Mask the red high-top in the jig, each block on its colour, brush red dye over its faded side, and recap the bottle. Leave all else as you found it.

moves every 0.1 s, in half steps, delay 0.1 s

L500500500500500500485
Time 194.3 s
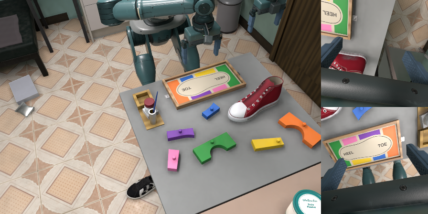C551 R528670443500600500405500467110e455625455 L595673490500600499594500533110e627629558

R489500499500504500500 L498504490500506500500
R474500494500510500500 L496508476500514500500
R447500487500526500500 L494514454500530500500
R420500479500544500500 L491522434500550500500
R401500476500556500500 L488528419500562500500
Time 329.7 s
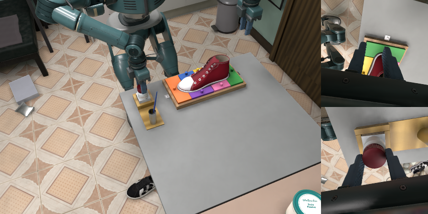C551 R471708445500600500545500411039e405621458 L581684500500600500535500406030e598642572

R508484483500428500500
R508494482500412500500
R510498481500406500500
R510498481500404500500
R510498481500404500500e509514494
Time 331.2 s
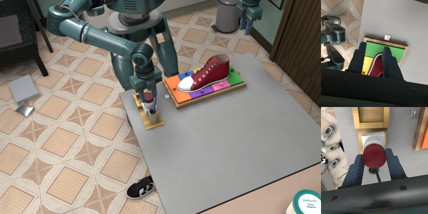C551 R478706429500600500585500553039e410632454 L581684500500600500535500406030e598642572

hold
R500502498
R501506496
R501516498502500500500
R500524500
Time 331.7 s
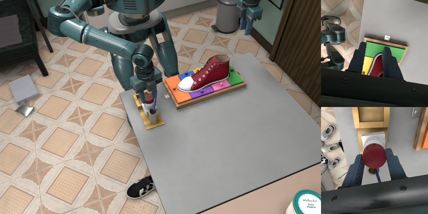C551 R478707429500600500585500553039e411632454 L581684500500600500535500406030e598642572

R498528500
R500522500
R500514500
hold
hold
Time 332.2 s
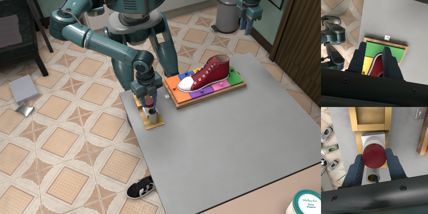C551 R478713429500600500585500553039e411635454 L581684500500600500535500406030e598642572

hold
R500498500500500500518
hold
hold
hold
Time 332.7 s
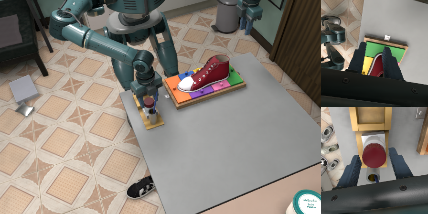C551 R478713429500600500585500553052e411635454 L581684500500600500535500406030e598642572

hold
hold
R500494500
R500480500
R500458502
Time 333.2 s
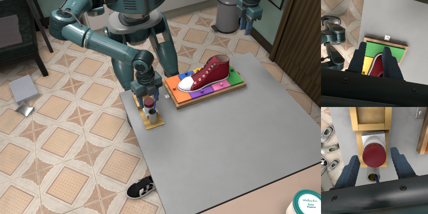C551 R478712429500600500585500553057e411635454 L581684500500600500535500406030e598642572

R498436507
R492420518
R487408536e472446520
R484418541
R486440535
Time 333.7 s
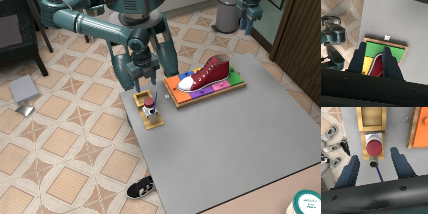C551 R477694433500600500585500553057e407626457 L581684500500600500535500406030e598642572

R491464523
R496486509
hold
R500502500
hold
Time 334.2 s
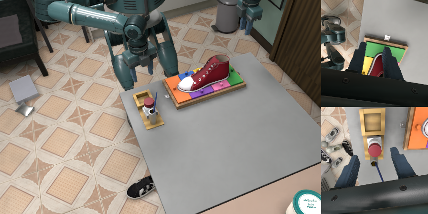C551 R475685438500600500585500553057e403621459 L581684500500600500535500406030e598642572

hold
hold
hold
hold
hold
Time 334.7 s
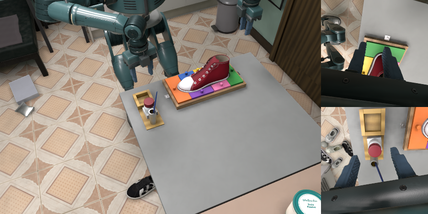C551 R475685438500600500585500553057e403621459 L581684500500600500535500406030e598642572

done
